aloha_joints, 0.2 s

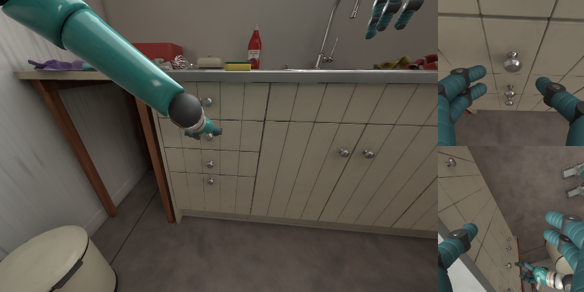R joints 122 71 -74 83 103 -102 -118, 568 -264 996, -1 -1 -100, -93 36 0, 79, tips 0 -48 146, 12 48 147, -12 47 147. L joints 108 42 -114 90 -164 56 30, 682 112 705, 82 -1 -58, -1 -100 -1, 57, tips 0 38 146, 12 -37 147, -12 -37 147. Torso joints 376. Base. Head 6 29. Camera 185 9 926, 87 9 -48, 10 -99 0
[1.888, 0.730, -1.993, 1.566, -2.866, 0.969, 0.531, 0.45, 0.000, 0.038, 0.146, 0.012, -0.037, 0.147, -0.012, -0.037, 0.147, 2.133, 1.235, -1.300, 1.441, 1.804, -1.777, -2.062, 0.62, 0.000, -0.048, 0.146, 0.012, 0.048, 0.147, -0.012, 0.047, 0.147, 0.376, 0.000, 0.000, 0.000, 0.101, 0.499]

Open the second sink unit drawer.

[1.870, 0.707, -1.988, 1.494, -2.863, 0.927, 0.519, 0.46, 0.000, 0.038, 0.146, 0.012, -0.037, 0.147, -0.012, -0.037, 0.147, 2.134, 1.235, -1.300, 1.441, 1.804, -1.777, -2.063, 0.62, 0.000, -0.048, 0.146, 0.012, 0.048, 0.147, -0.012, 0.048, 0.147, 0.376, 0.000, 0.000, 0.000, 0.102, 0.499]
